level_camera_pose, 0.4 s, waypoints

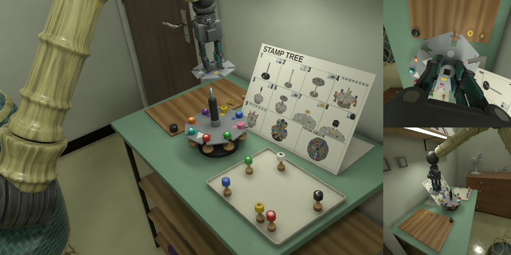R -11 529 1205, 0 100 1, 96 -1 28, 28. Base. Camera 779, -8 54 84, 99 15 0
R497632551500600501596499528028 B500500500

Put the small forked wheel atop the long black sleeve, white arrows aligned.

R494627522500600499576500565000
